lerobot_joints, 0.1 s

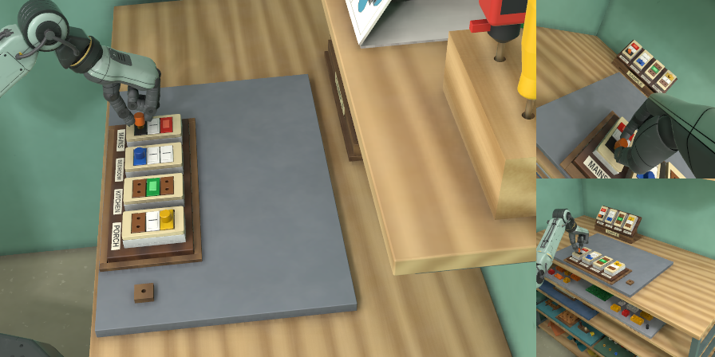R joints -15 -5 124 -9 -83 13, 511 100 92, 0 0 -100, 100 0 0, 4, tips 20 39 148, 21 72 150, 8 54 76, -14 51 68. Torso joints 687. Camera 460 -1171 1071, 16 72 -68, 96 -26 -5
{"j1.pos": -14.7, "j2.pos": -5.1, "j3.pos": 123.6, "j4.pos": -9.0, "j5.pos": -82.6, "j6.pos": 13.1, "grip.pos": 4, "thumb_x.pos": 20.0, "thumb_y.pos": 39.4, "thumb_z.pos": 148.4, "index_x.pos": 21.4, "index_y.pos": 71.6, "index_z.pos": 150.0, "middle_x.pos": 8.1, "middle_y.pos": 54.2, "middle_z.pos": 75.5, "ring_x.pos": -13.6, "ring_y.pos": 51.4, "ring_z.pos": 67.8, "t1.pos": 686.8}

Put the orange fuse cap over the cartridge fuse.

{"j1.pos": -14.7, "j2.pos": -5.4, "j3.pos": 122.9, "j4.pos": -9.0, "j5.pos": -81.7, "j6.pos": 13.2, "grip.pos": 0, "thumb_x.pos": 22.2, "thumb_y.pos": 51.4, "thumb_z.pos": 145.2, "index_x.pos": 23.6, "index_y.pos": 60.4, "index_z.pos": 146.7, "middle_x.pos": 8.0, "middle_y.pos": 53.6, "middle_z.pos": 76.0, "ring_x.pos": -13.5, "ring_y.pos": 51.1, "ring_z.pos": 68.0, "t1.pos": 686.8}
